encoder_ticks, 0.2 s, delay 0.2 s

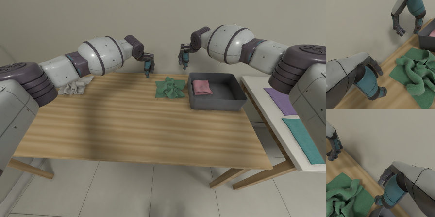R joints 113 26 -93 56 77 -46 22, 1027 -145 940, 3 2 -100, 97 24 3, 42, tips 21 27 153, 30 89 155, 6 89 155. L joints 106 28 -85 68 64 -52 29, 971 96 912, 1 0 -100, -96 29 -1, 42, tips 21 -27 153, 30 -89 155, 6 -89 154. Torso joints 443. Base. Head 0 49. Camera 212 0 1395, 66 0 -75, 0 -100 0
3328,2341,985,2680,2927,1522,2295,42,21,27,153,30,89,155,6,89,155,3256,2368,1080,2822,2777,1453,2382,42,21,-27,153,30,-89,155,6,-89,154,443,0,0,2048,2047,2603

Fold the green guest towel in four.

3331,2301,960,2625,2865,1493,2436,42,21,27,153,30,89,155,6,89,155,3257,2273,1080,2682,2772,1454,2386,42,21,-26,153,30,-89,155,6,-90,154,442,0,0,2048,2047,2603
